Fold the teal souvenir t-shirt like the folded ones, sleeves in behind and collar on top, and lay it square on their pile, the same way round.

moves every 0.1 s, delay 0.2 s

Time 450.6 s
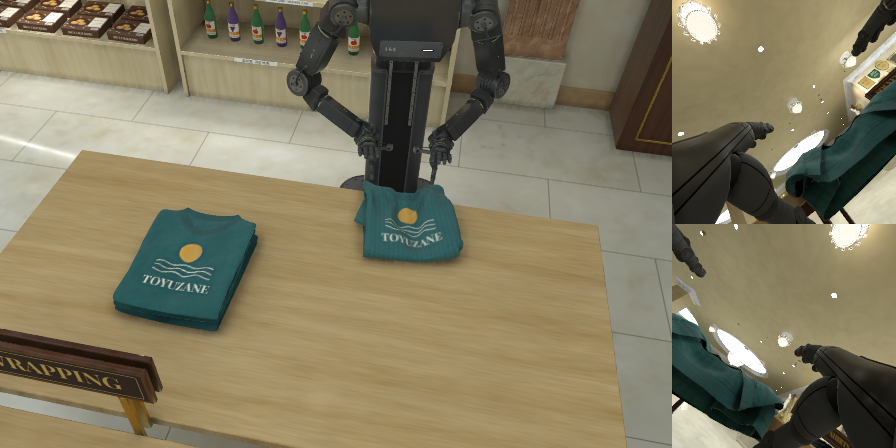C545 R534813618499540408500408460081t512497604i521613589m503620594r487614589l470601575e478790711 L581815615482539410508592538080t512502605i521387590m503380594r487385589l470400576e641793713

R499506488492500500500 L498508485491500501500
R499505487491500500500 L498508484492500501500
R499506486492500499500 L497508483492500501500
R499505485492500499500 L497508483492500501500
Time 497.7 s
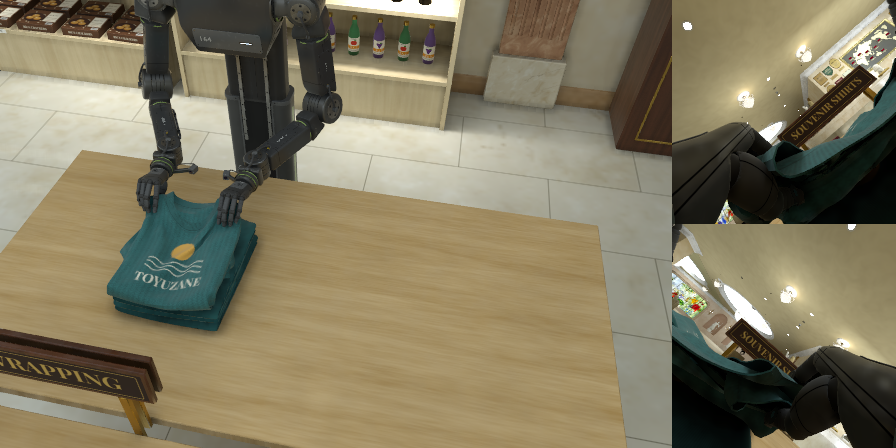C545 R384785547490561422492421439005t513526605i518545606m502544606r489540603l477540592e367766666 L431785536474562426520579558007t513476605i519456606m503457607r489459603l477460592e495766638

R503509509498500500500 L503509509
R503510509 L503509509498501500500
R503510509499500500500 L503509509
R503510508499500500500 L503509508
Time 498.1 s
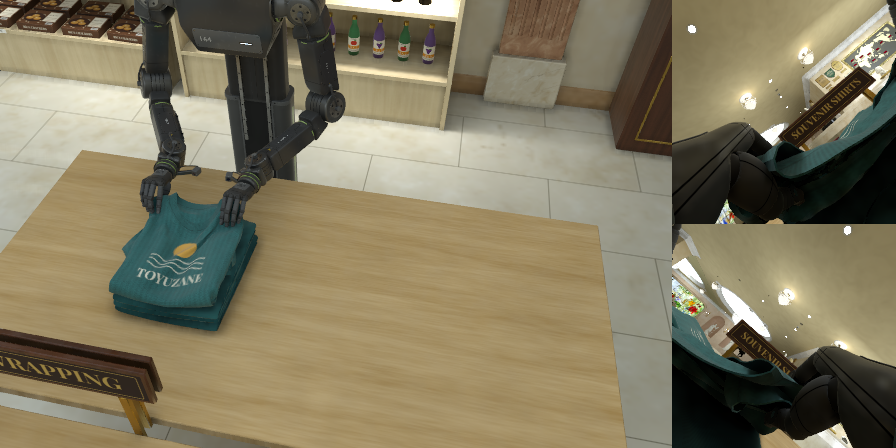C545 R385788549490560420493420441005t513526605i518545606m502544606r489540603l477540592e366765667 L431788538474560425520580557007t513475605i519456606m503457607r489459603l477460592e497765639

R503509507 L503510507499500501500
R502508506499500500500 L503509506
R502506505 L502506505
L501504503
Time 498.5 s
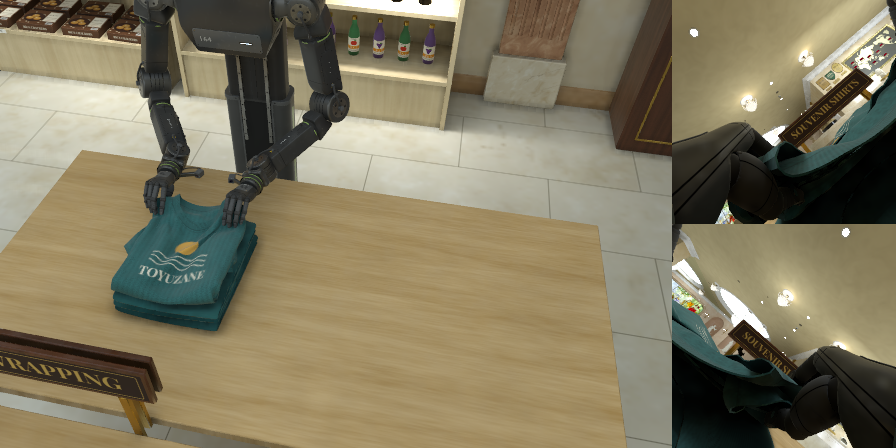C545 R386792552490559420493419442005t513526605i518545606m502544606r489540603l477540592e365765667 L433791541473559424520581555007t514475605i519455606m503456607r489459603l477460592e500765638

hold
hold
hold
R500500501
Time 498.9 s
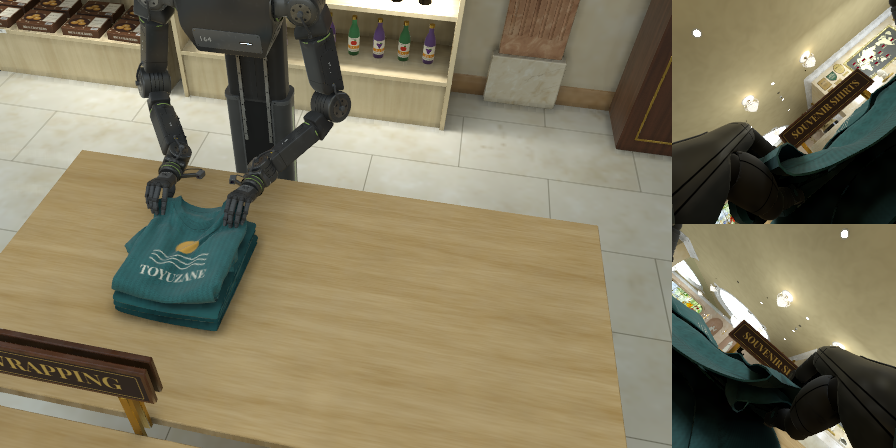C545 R387793552490558419493419442006t513526605i518545606m502544606r489539603l477540592e364765667 L433792541473558423519581555007t514476605i519455606m503456607r489459603l477460592e501765638

hold
Rt504538481i497477489 Lt504463482i496525487
R500499501t502527489i498487495m502497497r499507501l497507502 L500501502501500499500t502473490i498514494m500505496r500495501l497493502
R500497501t500502498i500508500m501511499r499522502l497519502 L500500502t500497499i499493500m500487500r498480501l497481502
R500496501501500500500t499483500i500522500m501524500r500530500l500529500 L500499502501499499500t499515500i499477499m500477498r501472499l500471500
R500495500t499478500i501522499m501521499l502524499 L500497500t499520500i499478499m501477498r500479499l502476499
R500495500t500478499i500519497m501515499l503515498 L499495499t499520499i498480497m501482497r502490499l503485498
R500496499i500510498m501508499r501505498l502507499 L499496499t499518499i499490498m501492499r501494499l502493499
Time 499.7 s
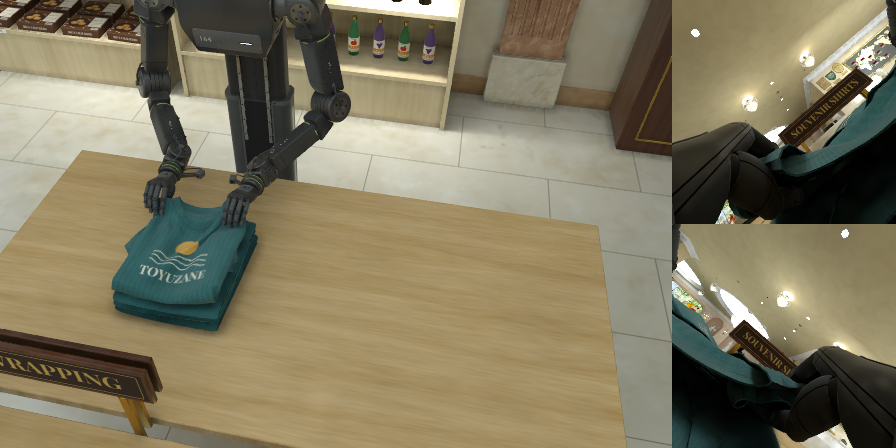C545 R387792552490559420493419442017t513525605i517553607m503554606r488557605l474557594e364765668 L433793542473559424520581555018t514477605i518446607m503445607r488443604l474443594e501765639

R501497499t500489498i500503499m500504500l501503499 L499496499t499516498i500497499m500498500l501497499
R501496499t500491499 L499496499i501501501
R501496499 L499496499t499511499
R500495499t500495500 L500496500
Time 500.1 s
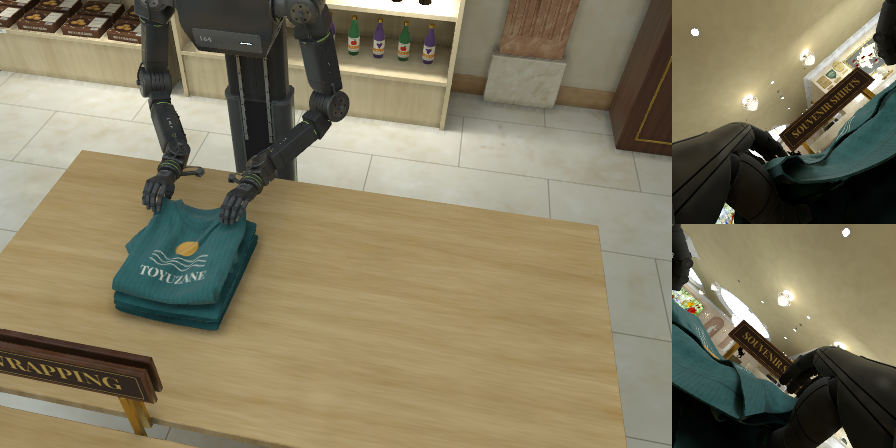C545 R386791552490559420493419441051t513507604i518572605m504570605r489570602l477573592e365765668 L433791541474559424519581556051t513492604i517427605m504428605r489430602l477427592e500765639

R500495499t500497500 L500496500t500506500i500501500
R500495499t500499501 L500496499
R500495499t500503501 L500496499t500503501
R500495499t500505501 L499495499t500501501
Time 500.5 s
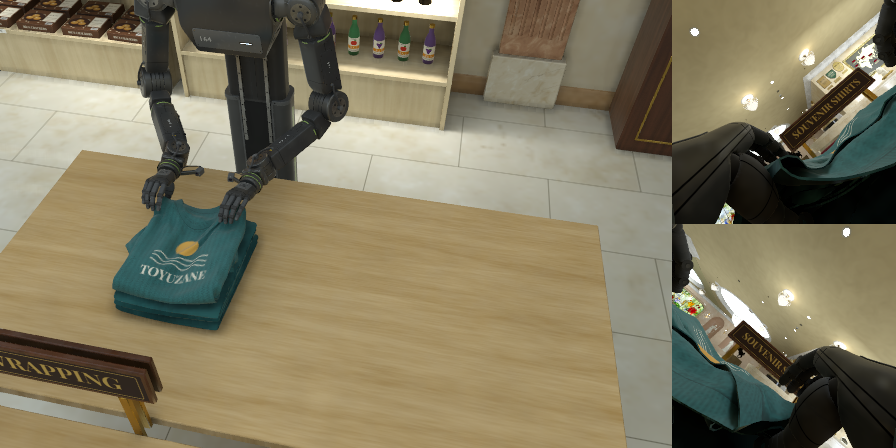C545 R387790551490559420493419441056t513502603i518571605m503571605r490571602l477573592e365765668 L432790541474559424519581556055t512497603i518429606m503429605r489429602l477427592e499765640

R500495499t500506500 L499495499t499499500
R500496499t500504500 L499495499t499497500
Lt500494500
R500497500
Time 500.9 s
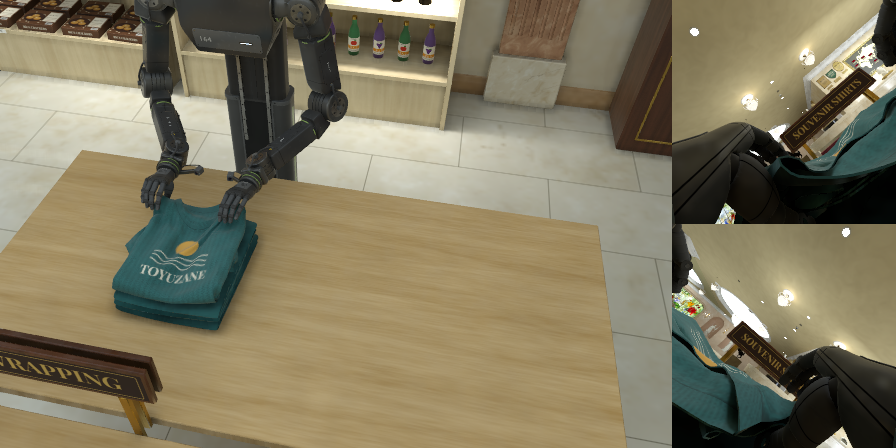C545 R386788551490559420493419441052t513506604i518571605m503571605r490571602l477573592e366766668 L432788540474559424520581556057t513499604i518430606m503429605r489429602l477427592e499765640

hold
Lt500497500
L500499501t500498500
hold
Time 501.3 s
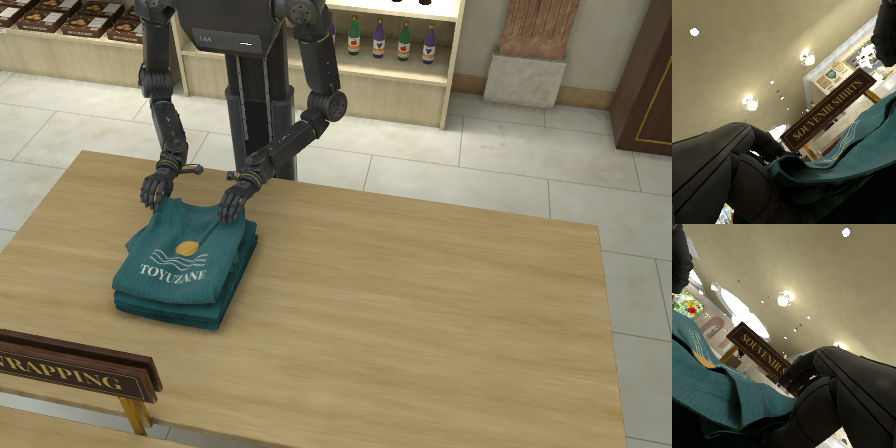C545 R386787550490559420493419441051t513507604i518571605m503571605r490571602l477573592e366766668 L432788540474559424520581556052t513494604i518430606m503429605r489429602l477427592e498765640

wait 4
L500500500
hold
hold
hold
R501500502
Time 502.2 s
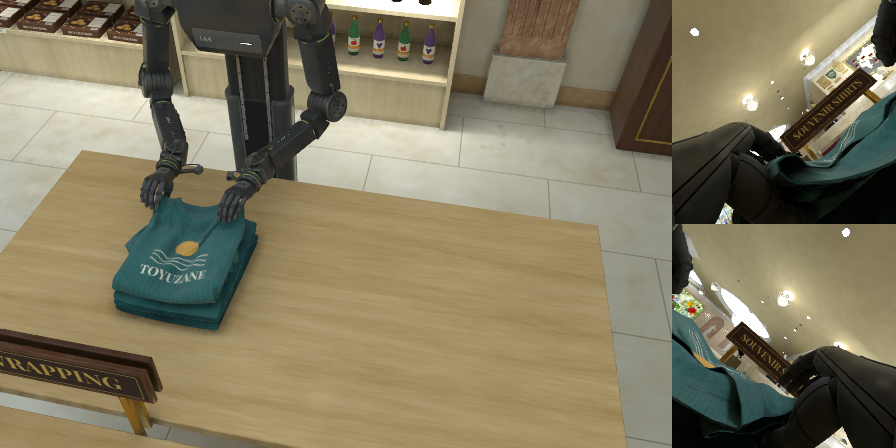C545 R386787550490559420493419441051t513508604i518571605m503571605r490571602l477573592e366766668 L432788539474559424520581556050t513492604i518430606m503429605r489429602l477427592e498765640

R501500503 L501499503
R501500505 L501499505
R501500506 L502499507501501500500
R502500508501500500500 L502499508
R503500510 L502499510501500499500
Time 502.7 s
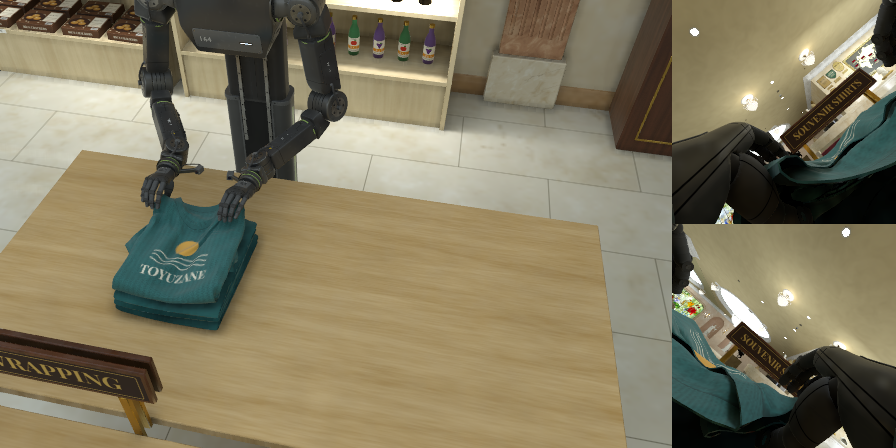C545 R387787551490559420493419441051t513508604i518571605m503571605r490571602l477573592e366766668 L432788540474559424520581556050t513492604i518430606m503429605r489429602l477427592e498765640

R503500512 L502500512501500499500
R503501513501500499500 L503500513
R503501513e505500513 L503499513502500500500
R503501513502500500500e505499513 L503500513
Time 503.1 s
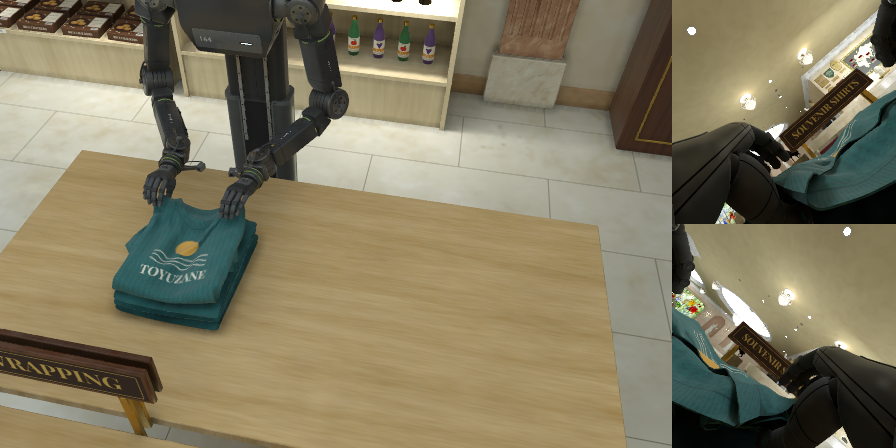C545 R388788554490560421493420440051t513508604i518571605m503571605r490571602l477573592e366765671 L433788543474561425520580557050t513492604i518430606m503429605r489429602l477427592e499765643

R503501513502500500500 L502500513502500500500
R503501514502500500500 L503501513
R503502514502500500500 L503501513502501499500e501499513
R503501513502500500500 L503501513
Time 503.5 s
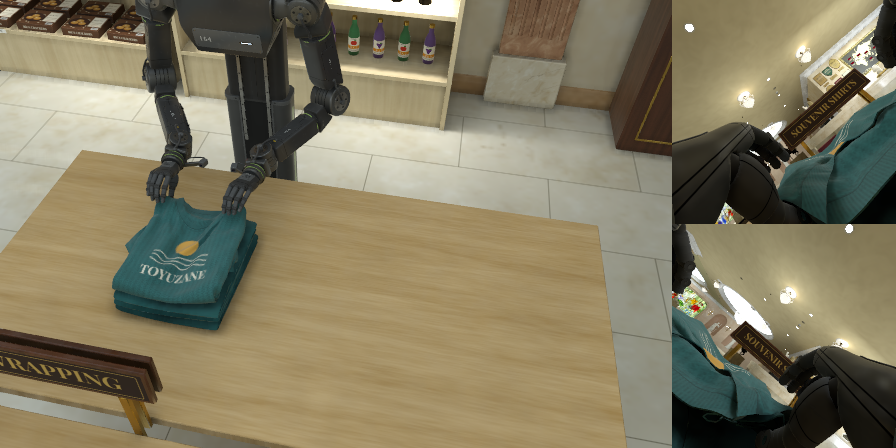C545 R389788558490562422492421439050t513508604i518571605m503571605r490571602l477573592e368765675 L434788548474562426521578559050t513492604i518430606m503429605r489429602l477427592e500765647

R502502513502500500500 L503502514502500499500
R502501513502500500500 L502501514
R502501513 L502502514502500500500
R503501514502500500500 L502501513502500500500
